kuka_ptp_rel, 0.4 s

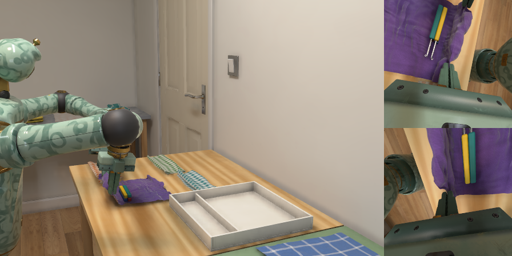R joints 120 31 -106 115 -98 87 -35, 437 -81 56, -16 10 -98, 99 0 -16, 2. L joints 111 49 -100 118 -89 68 -44, 452 97 55, -14 -50 -85, -99 0 16, 2. Torso joints 168. Base. Camera 189 -1307 521, 39 90 -21, 92 -40 -1

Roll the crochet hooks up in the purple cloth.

R: PTP_REL {A1 -1.36, A2 -4.80, A3 -0.89, A4 -18.45, A5 9.86, A6 10.69, A7 -18.92}
R: GRIP(4.4)
L: PTP_REL {A1 0.05, A2 -7.55, A3 0.30, A4 -17.16, A5 9.50, A6 13.80, A7 -12.64}
L: GRIP(3.9)
